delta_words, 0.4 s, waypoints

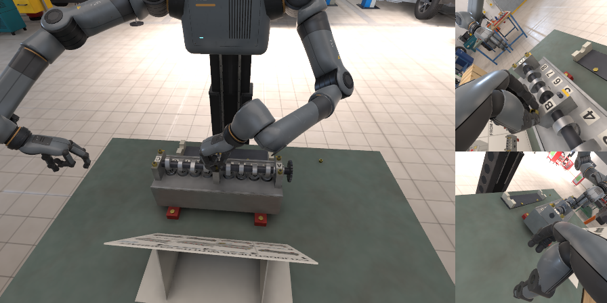R -504 519 488, 0 100 -1, 97 0 25, 72, tips 17 2 124, 28 91 125, 6 91 125, -13 40 67. L -43 506 470, 1 100 0, 99 -1 -15, 4, tips 16 -35 124, 24 -57 125, 6 -54 124, -14 -43 56. Base. Camera 704, -1 69 72, 100 2 0

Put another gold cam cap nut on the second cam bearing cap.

R right 0 close 1t500500500i500500500m500500500r500500500 L right 1 down 1 near 2 cw 49 close 4t501489497i499506498m500506497r500500500 B500500500
